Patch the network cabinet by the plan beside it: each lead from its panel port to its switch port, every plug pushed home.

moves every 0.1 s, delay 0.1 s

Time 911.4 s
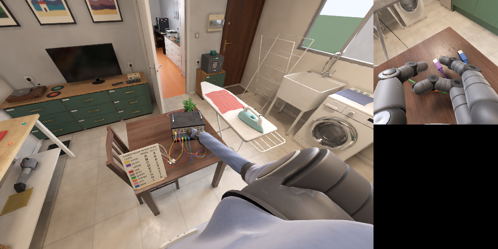C543 R555736435575566505486523404002t500471669i515516678m485475619e586670333

hold
hold
hold
Rt500501500
hold
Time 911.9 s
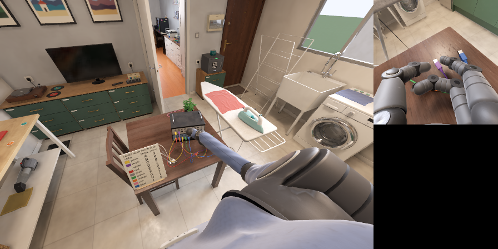C543 R555736435575566505486523404000t500478668i515518678m485475619e586670333

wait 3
R498507496497500499500
R496515494495500499500
R496517495496500499500
R499513497
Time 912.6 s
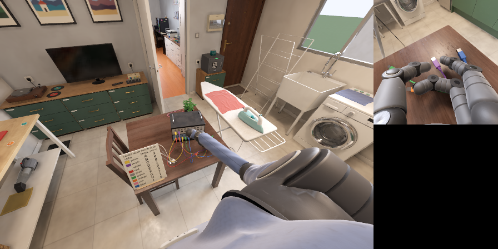C543 R554741434576565502486519403000t500478668i515518678m485475619e583671334

R502507499
R505501501
R506498501
R505499500
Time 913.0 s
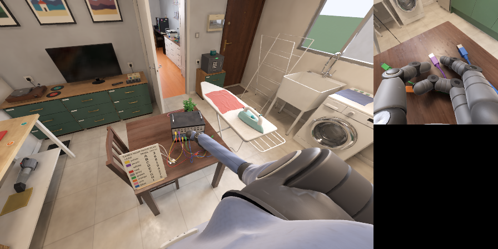C543 R555744434576565501486518403000t500478668i515518678m485475619e583671334

R503499500
R502498500
hold
hold
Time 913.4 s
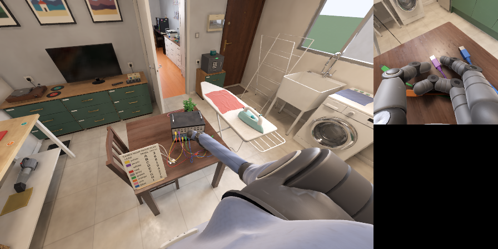C543 R556744434576565501486518403000t500478668i515518678m485475619e584670334

hold
R500501499
R501503499500501499500
hold
Rt500502498
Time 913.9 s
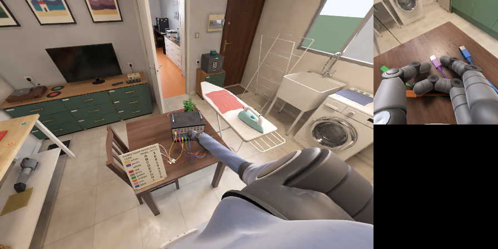C543 R557744435577564501485518403000t500478668i515518678m485475619e583670335

Rt500503497
hold
R500500499t500510497i500491499
Rt500510500i500482493
